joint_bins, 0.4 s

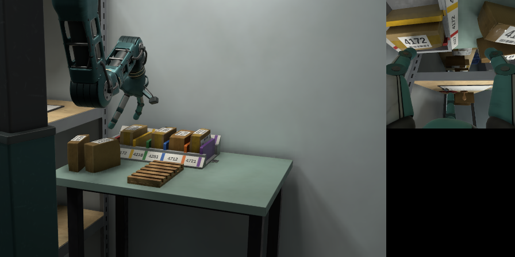R joints -21 10 107 3 -81 -130, 449 227 148, -8 54 -84, -93 25 26, 147, tips 0 -82 152, 71 41 152, -71 41 153. Torso joints 785. Base. Camera -704 -906 455, 79 57 -22, 59 -81 2

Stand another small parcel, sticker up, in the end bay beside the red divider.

149 69 180 156 141 141 254 128 128 128 128 128 128 128 128 128 128 128 128 128
